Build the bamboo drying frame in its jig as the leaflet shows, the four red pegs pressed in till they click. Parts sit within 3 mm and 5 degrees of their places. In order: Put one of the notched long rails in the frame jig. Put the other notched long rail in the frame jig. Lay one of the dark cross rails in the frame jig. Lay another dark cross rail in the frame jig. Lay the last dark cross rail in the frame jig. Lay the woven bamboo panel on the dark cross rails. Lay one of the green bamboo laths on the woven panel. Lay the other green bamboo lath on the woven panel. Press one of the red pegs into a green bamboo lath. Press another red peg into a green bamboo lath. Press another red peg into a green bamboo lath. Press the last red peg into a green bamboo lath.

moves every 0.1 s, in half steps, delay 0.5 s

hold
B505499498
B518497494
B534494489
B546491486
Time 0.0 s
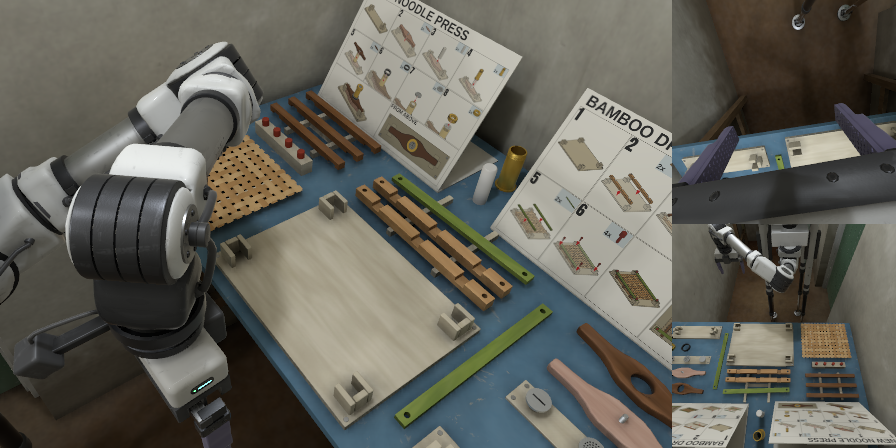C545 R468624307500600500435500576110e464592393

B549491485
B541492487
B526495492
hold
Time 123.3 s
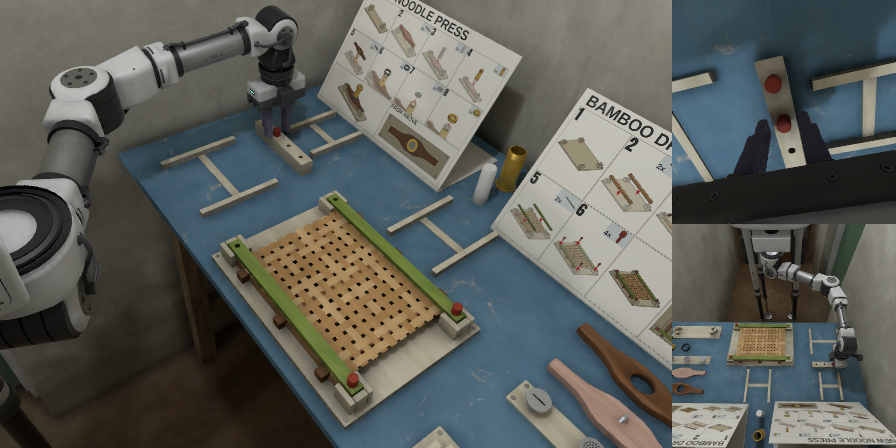C545 R474678490498600501579501561032e407624430

hold
hold
hold
hold
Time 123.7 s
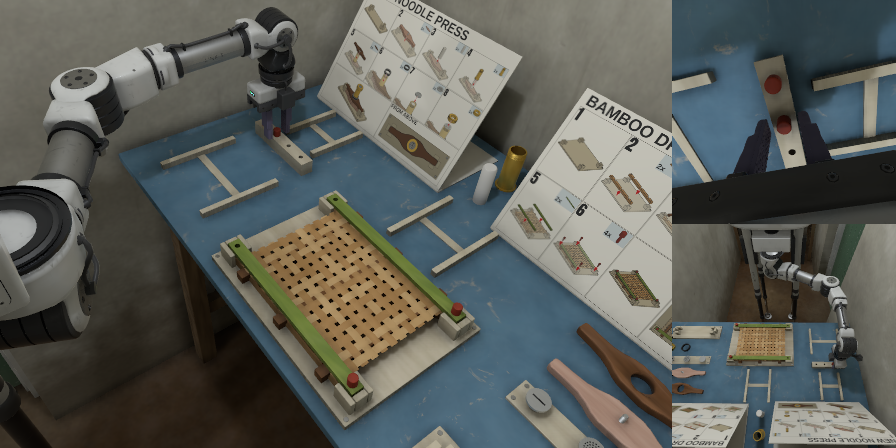C545 R474678490498600501579501561032e406625430

hold
R500494500
R500484500
R500468500
R499454497
R499444487
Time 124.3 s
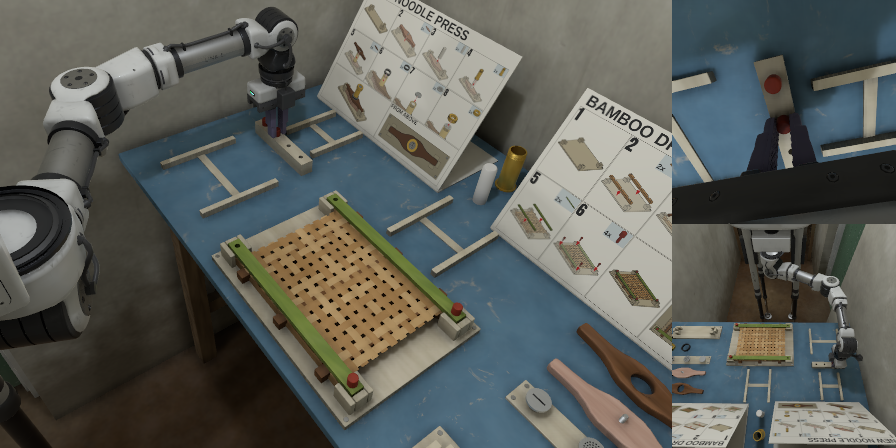C545 R474678490498600501579501561014e406625430

R497440472e484466495
R494442451e466466490
R492448428e451474488
R489462410e445480486
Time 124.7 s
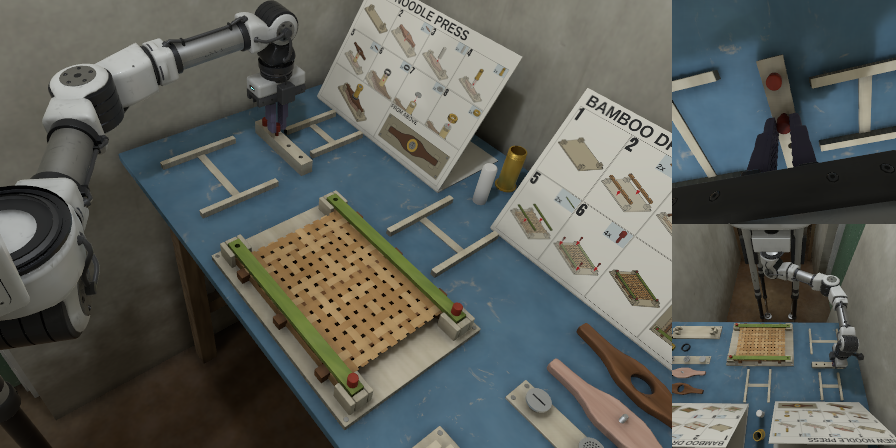C545 R474674490499600501579501561014e407623430

R487476399e441488484
R486488392e443494482
R486494389e447498483
R487500387e450500482
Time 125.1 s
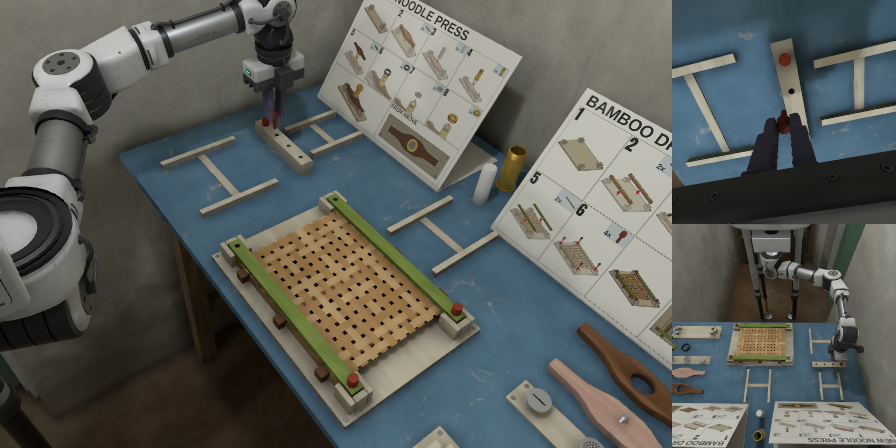C545 R474662483499600501579500561014e403617429

R486502389e454502483
R487502387e463496483
R487502387
R487500387
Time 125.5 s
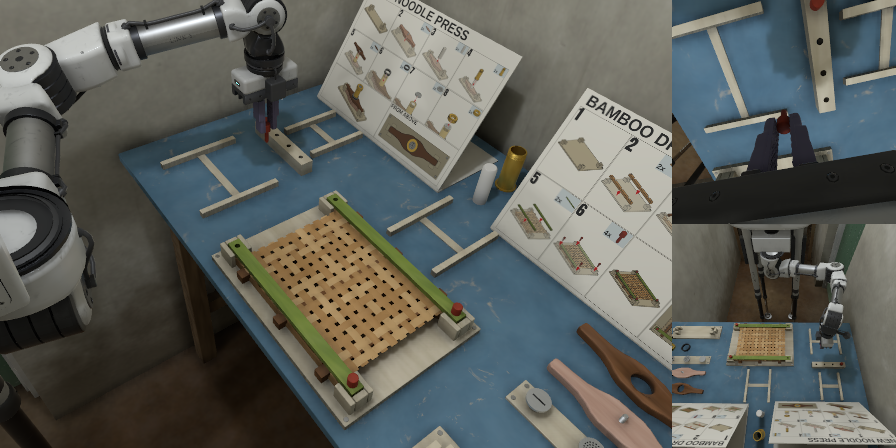C545 R471657462499600501579500561014e391614425

R487502390
R486508392e485496490
R489514395e488494492
R489522410e492498495
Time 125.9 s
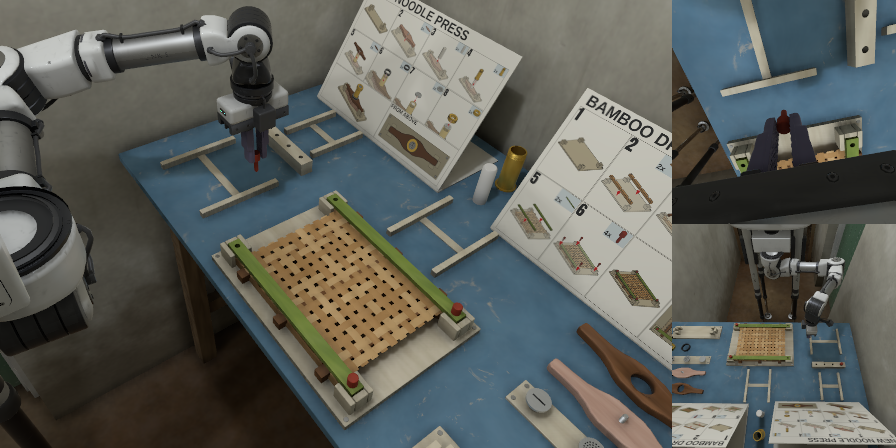C545 R469658440499600501579500561014e382614422

R492528428
R494528454
R499522476
hold
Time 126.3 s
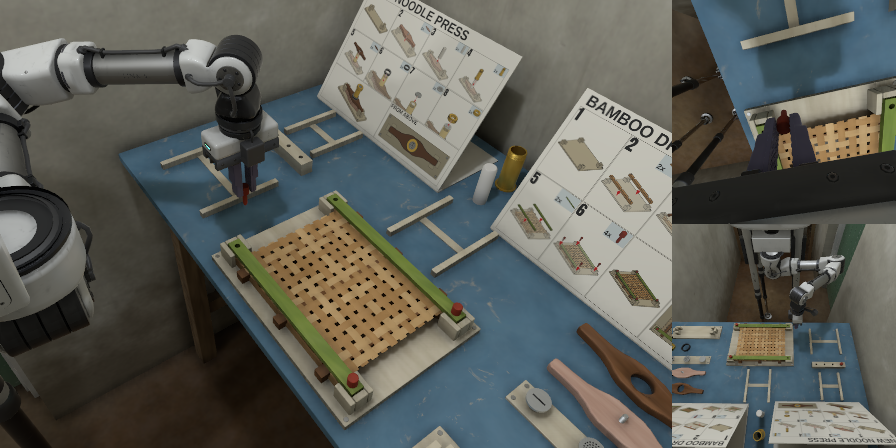C545 R466658418499600501579500561014e377613419

R499504497
hold
hold
hold
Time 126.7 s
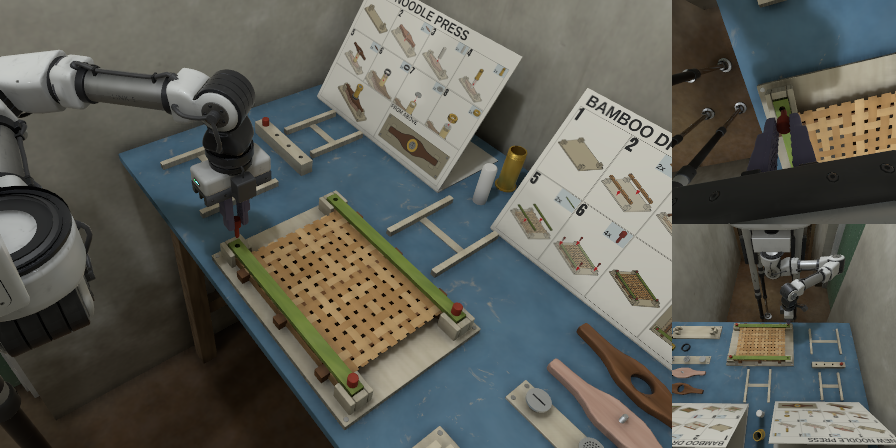C545 R465663405499600501579500561014e376614419

R502502501
R502506501
R500508500
R500510500
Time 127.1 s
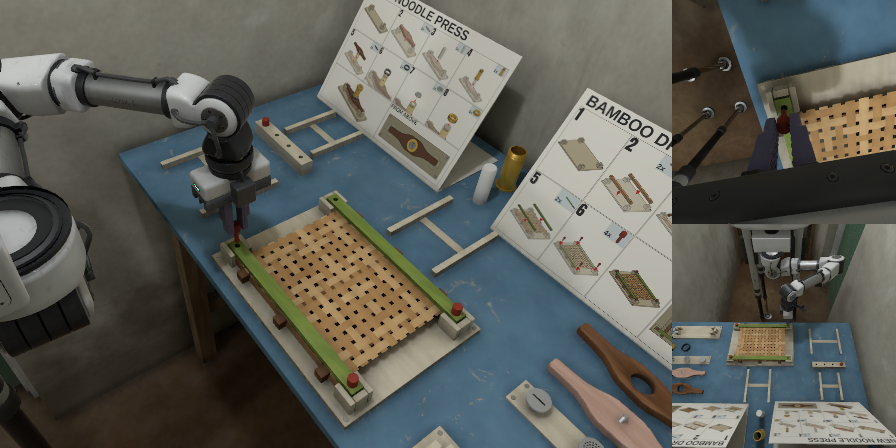C545 R465664404499600500579501561014e376615419

R500512500
R500512500
R500512500
R500512500
R500512500
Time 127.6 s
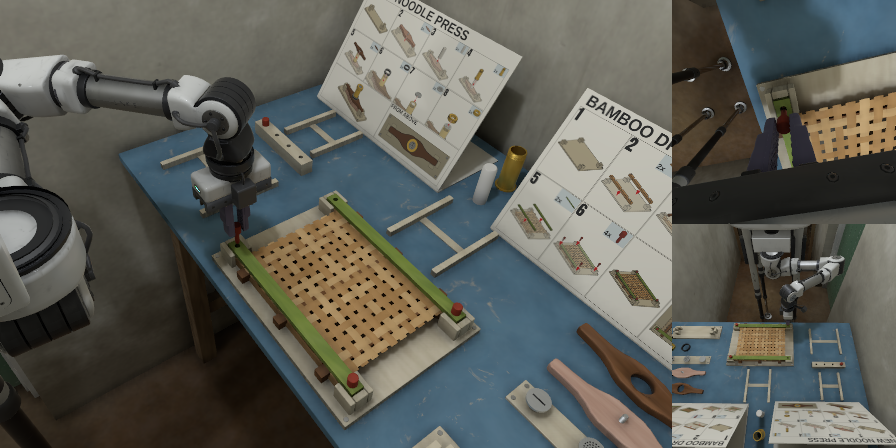C545 R465665404499600500579501561014e376615419

R500510500
R500510500
R500512500
R500514500
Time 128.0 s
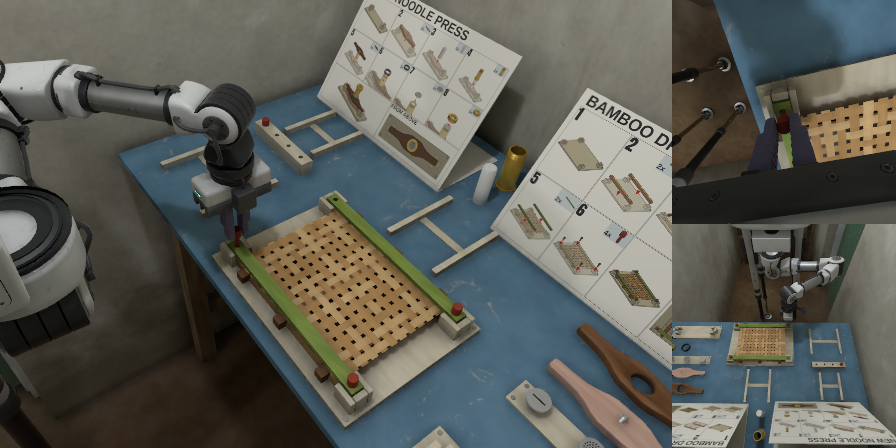C545 R465668405499600500579501561014e376616419

R500516500
R500514500
R500516500
R500518500e496502500
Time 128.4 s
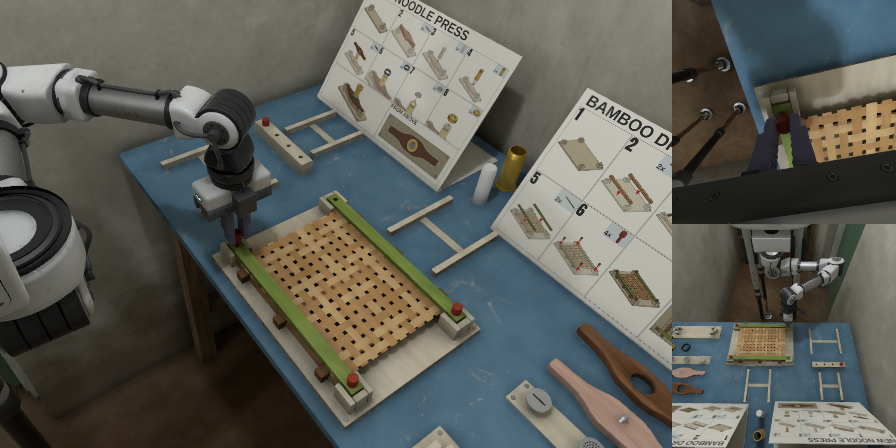C545 R465670404499600500579501561014e376618419

R500522500
R500520500
R500518500
R500514500
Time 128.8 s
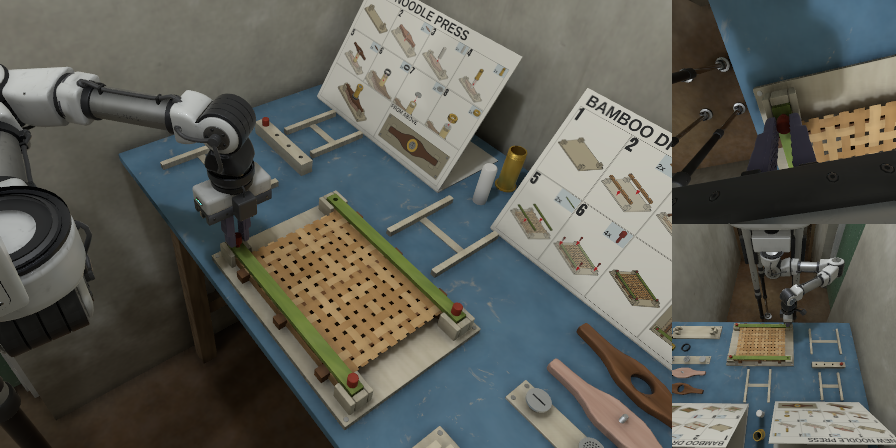C545 R465672404499600500579500561014e376619419

hold
hold
R500508500
R500504500500500500518
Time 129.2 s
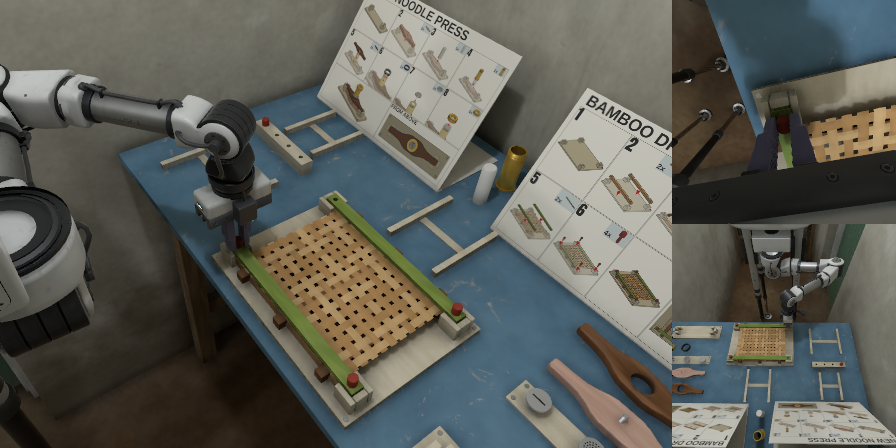C545 R465674404499600500579500561014e376619419

R500502500
hold
hold
hold
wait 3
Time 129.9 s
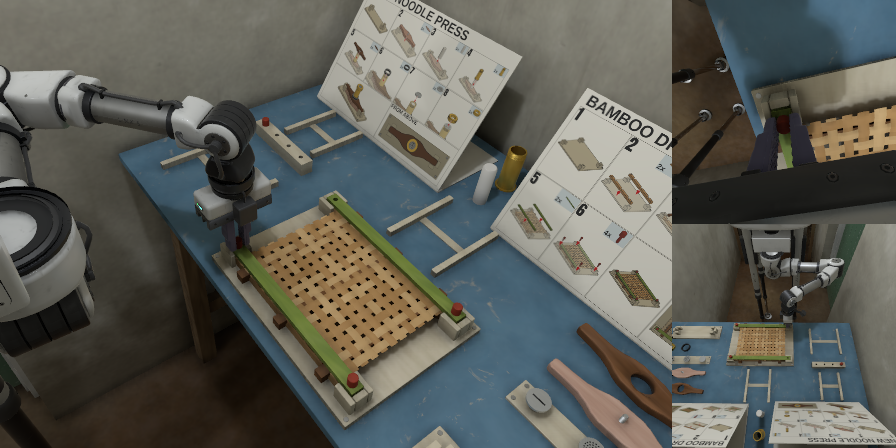C545 R465674404499600501579500561014e376619419

R500492500
R499482502
R501466510
R500454522
R501452546
R502458570e498484496
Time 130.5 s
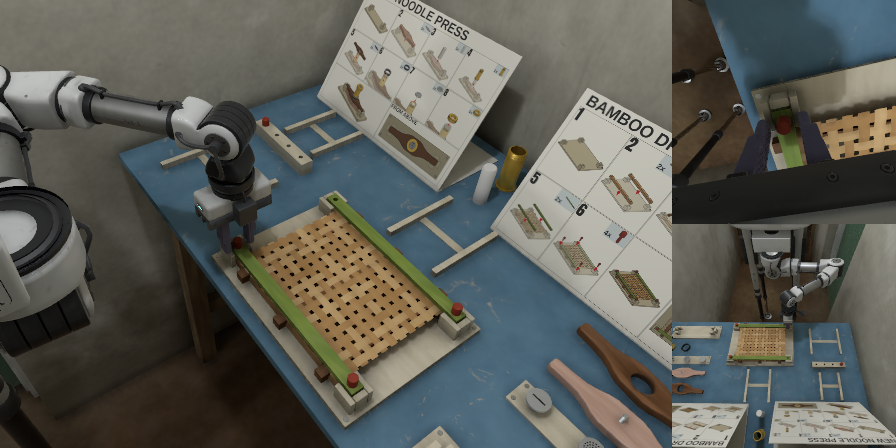C545 R465674404499600501579500561032e376619419

R503472595e501488498
R505484608e505500503
R504494616e512506508
R504500619e517508511
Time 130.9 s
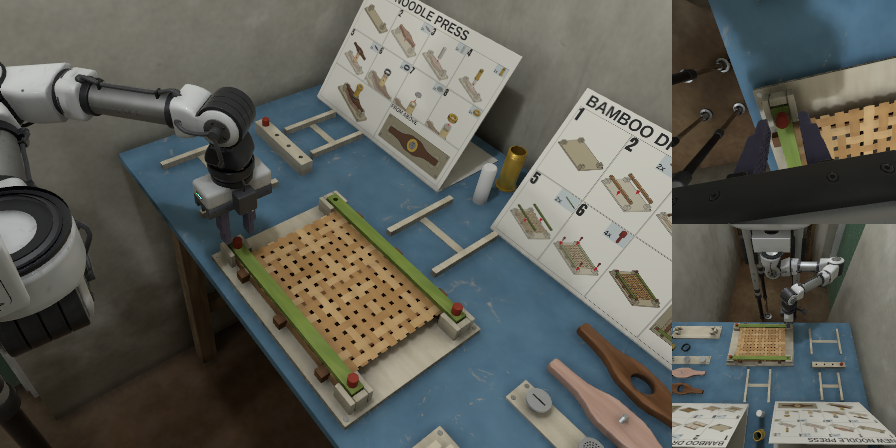C545 R465668406499600501579500561032e375617419

R504502619e523504512
R504502619e531504515
R506500620e539500518
R506500620e545500519
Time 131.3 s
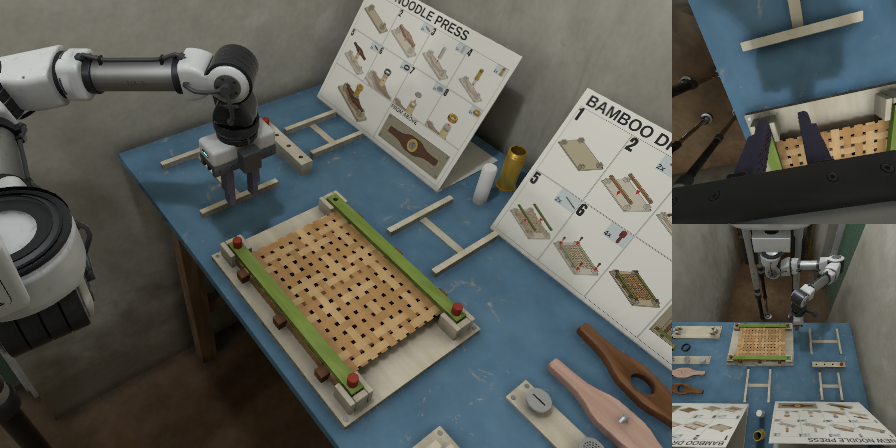C545 R465662424499600500579501561032e376615419

R504502619e551500521
R504504619e552506519
R505510618e563504521
R505518615e568504520
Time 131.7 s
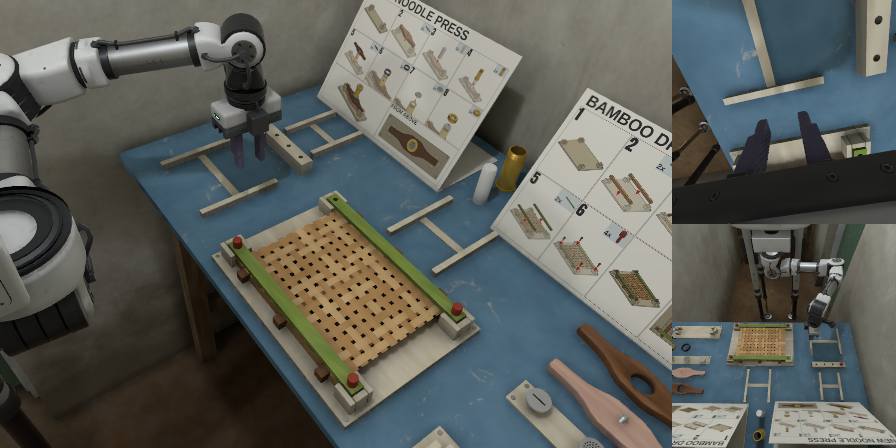C545 R466662448499600500579501561032e380616421

R505526608
R503530595
R503530569
R502522544502500501500
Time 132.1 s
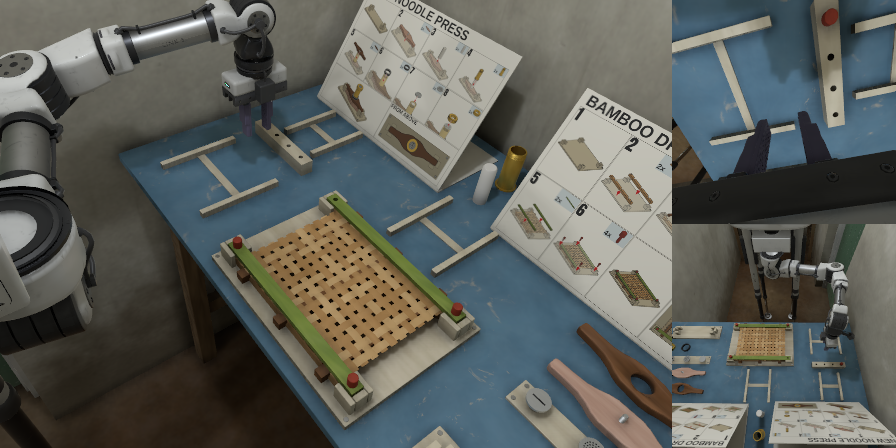C545 R466661472499600500579501561032e390617425

R500512522
hold
hold
hold
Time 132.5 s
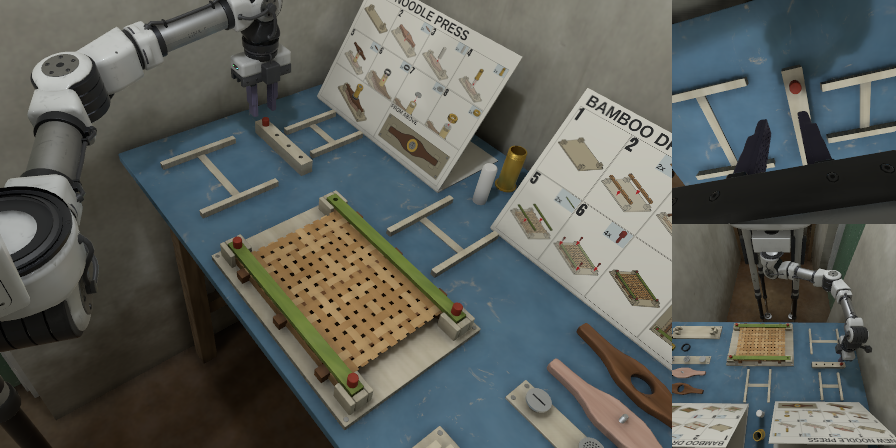C545 R467666493499600500579501561032e404619429

R502506501
R502512501
R503522499
R501528498
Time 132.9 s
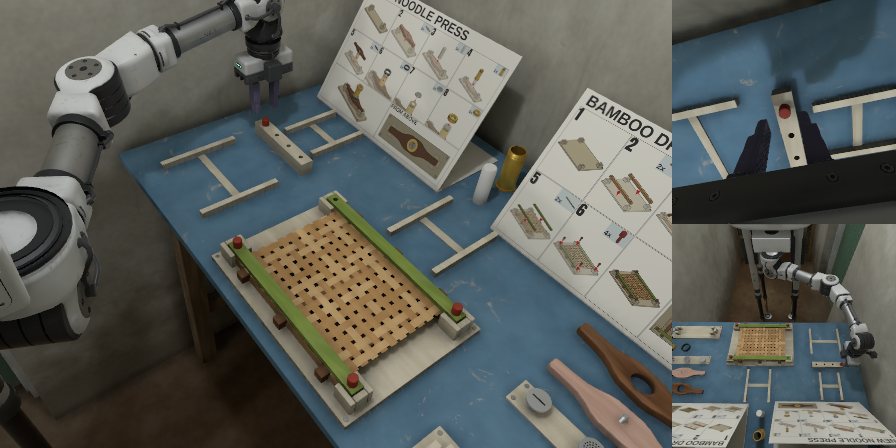C545 R467668499498600500579501561032e410620430

R501532498
R500532500
R502526501
R500516500
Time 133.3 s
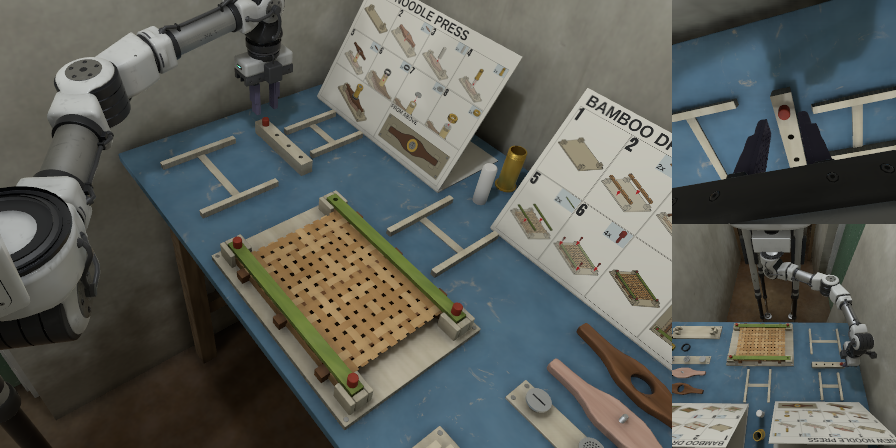C545 R467670499498600500579501561032e410621430

R500508500
hold
hold
R500500500500500500468
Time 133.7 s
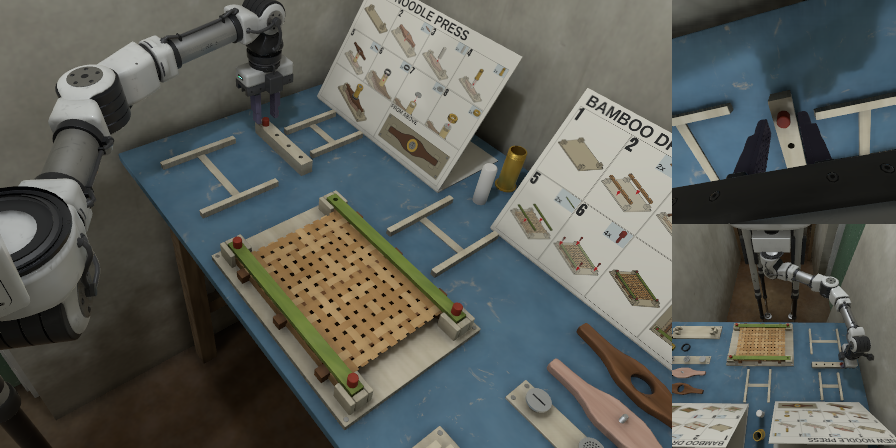C545 R467676499498600500579501561032e409624430

hold
hold
hold
hold
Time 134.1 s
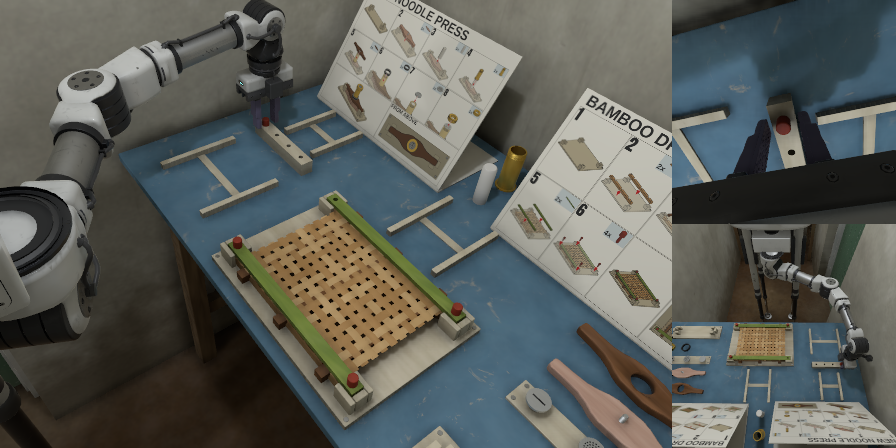C545 R467678499498600500579501561032e409625430

hold
hold
hold
R500492500e500488500
R500482500
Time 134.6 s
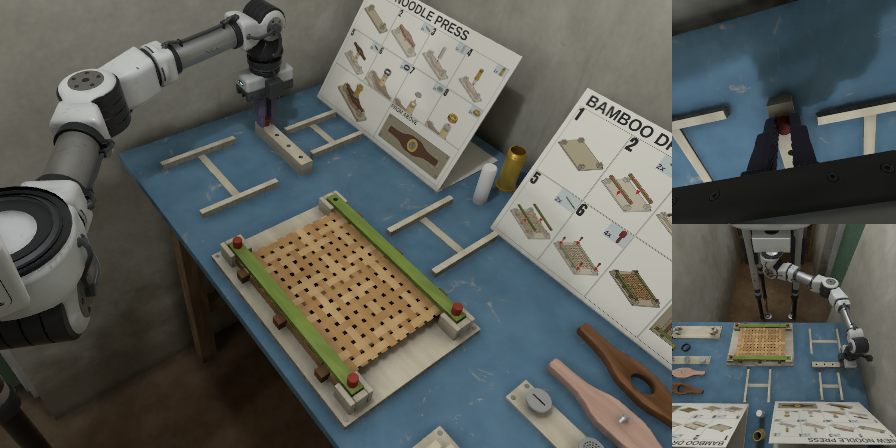C545 R467678499498600500579501561015e409625430

R500466500
R501458498
R506446490
R515440476
R526444455e492466495
R536450440
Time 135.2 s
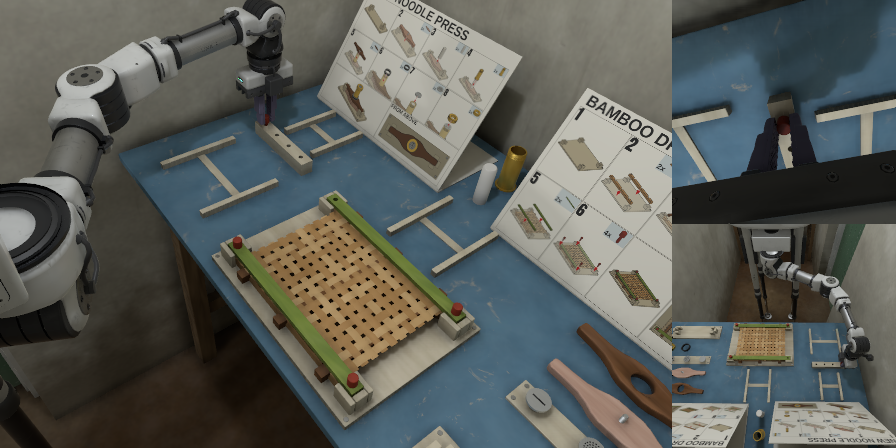C545 R467676499498600500579501561014e409623430

R546464425
R552476415
R557490408e494494498
R557498408e497494498
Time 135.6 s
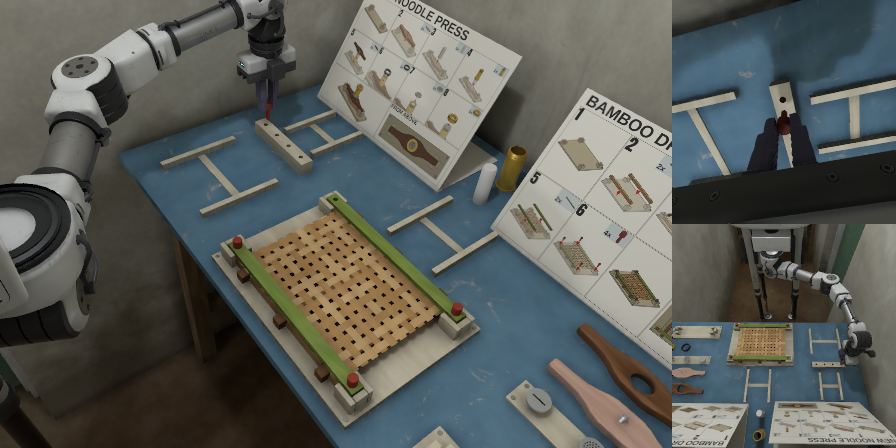C545 R469666497498600501579501562014e409619430

R558500406e507496500
R558500406e512498500
R558500406e518500502
R557500408e521496501
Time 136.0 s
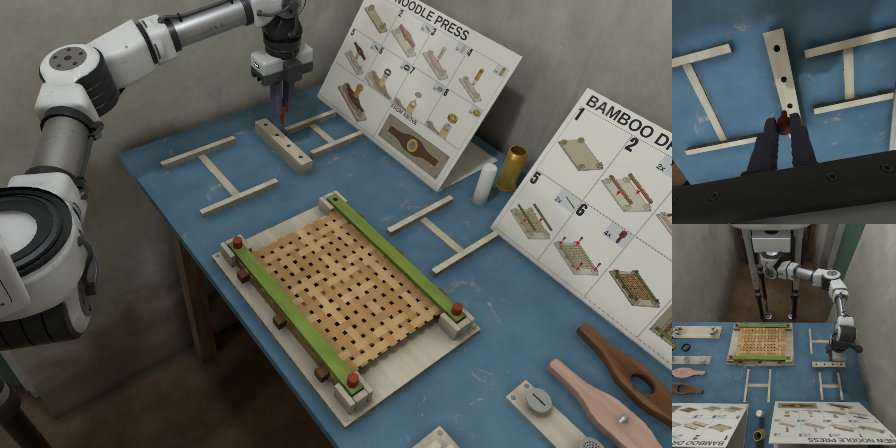C545 R479658480498600501579501561014e406615429

R555506407e529498502
R553512413e534502503
R546520425e531510503
R535526442e524514503
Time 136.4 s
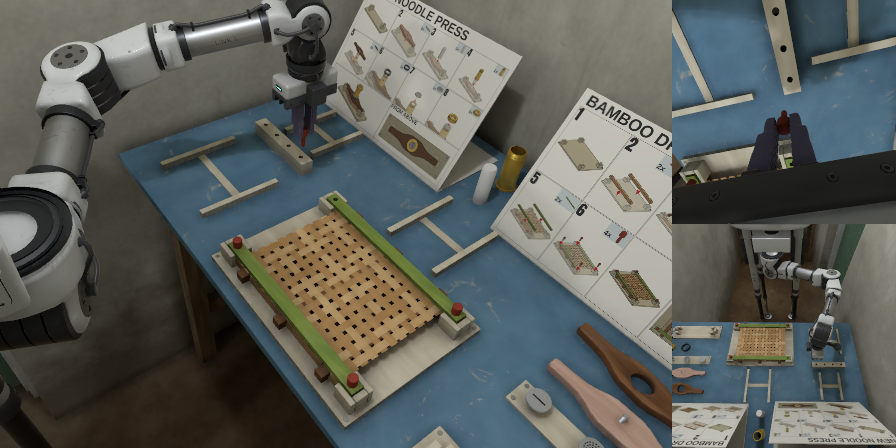C545 R491658462498600501579501562014e407614429

R522526462e515512503
R513520480e506508502
R504510493
hold
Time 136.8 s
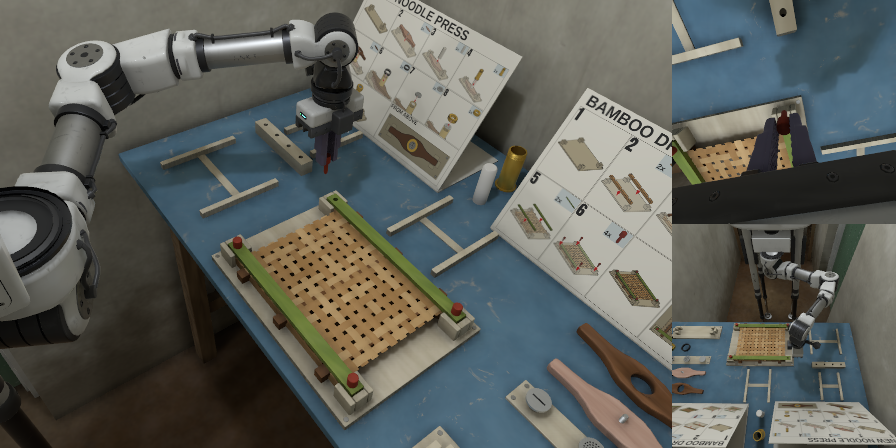C545 R502660443498600501579501562014e413614429

R500500500
hold
hold
R500502500
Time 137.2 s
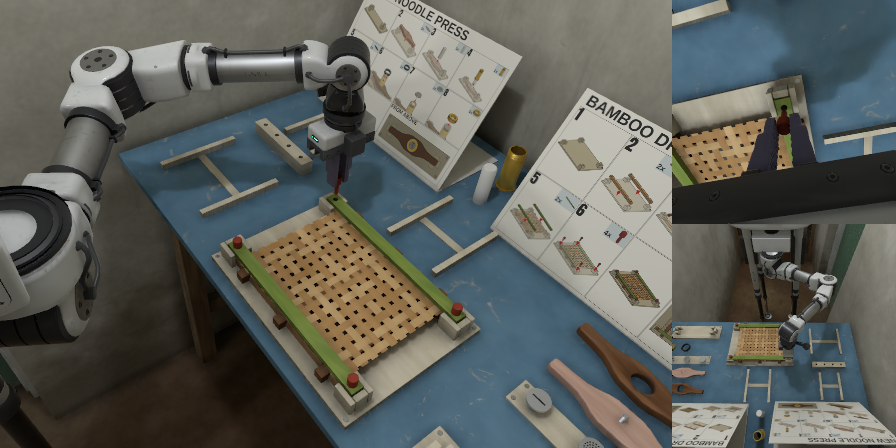C545 R506664437499600501579501561014e417616430

R500506500
R500510500
R499510502
R499512502501500498500
R500512500
R500512500
R500510500
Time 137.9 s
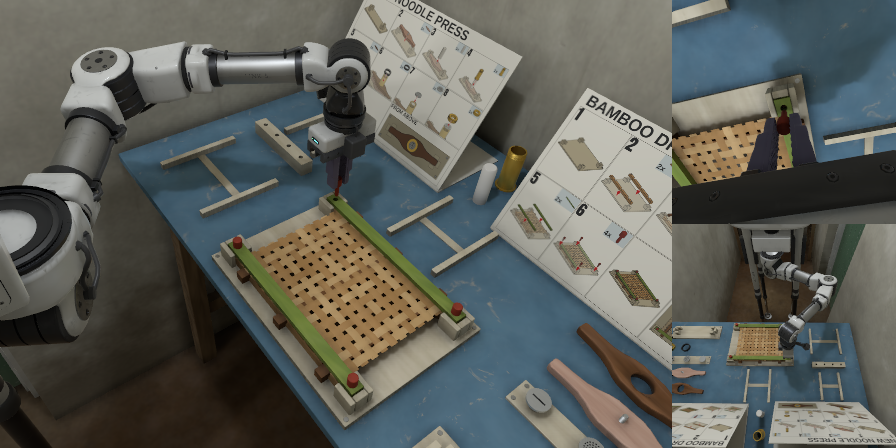C545 R506665436499600501579501561014e417616430

R500512500
R500512500
R500512500
R500512500
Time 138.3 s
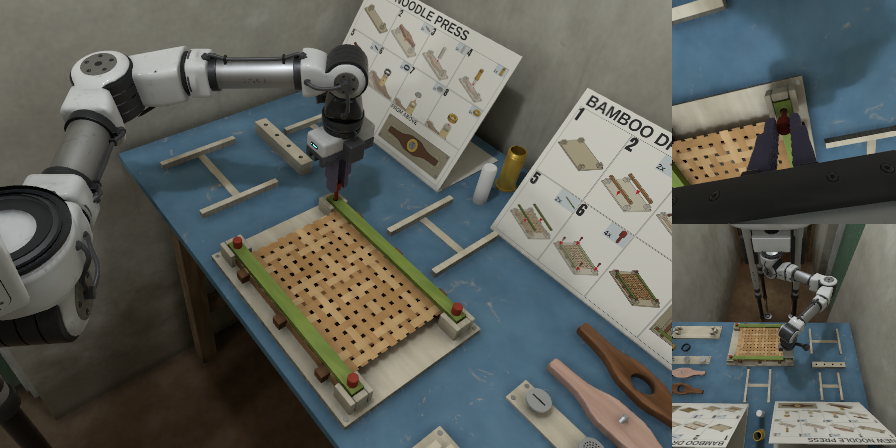C545 R506668437499600501579500561014e416618430

R500514500
R500516500
R500516500
R500516500
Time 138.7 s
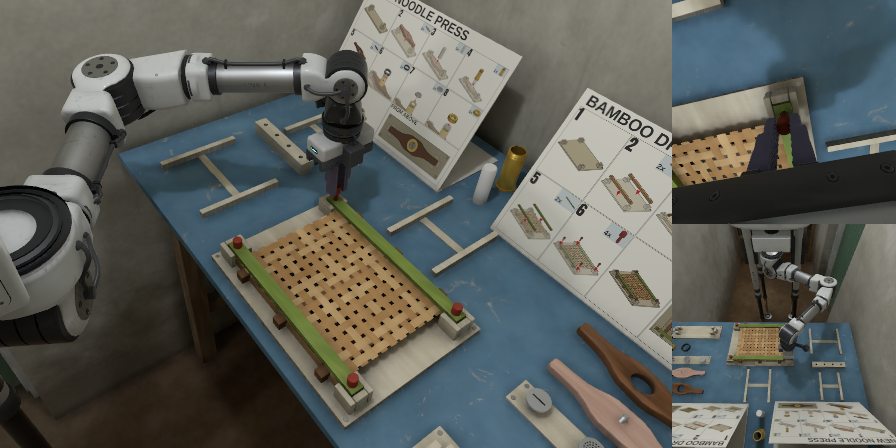C545 R506670437499600501579500561014e416619430

R500518500
R500522500
R500524500
R500522500e500502500
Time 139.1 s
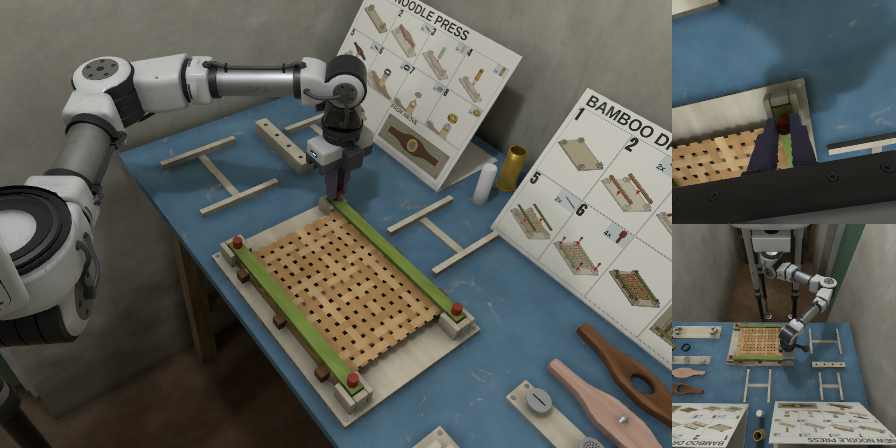C545 R506672437499600501579500561014e416620430

R500518500
hold
hold
R500508500
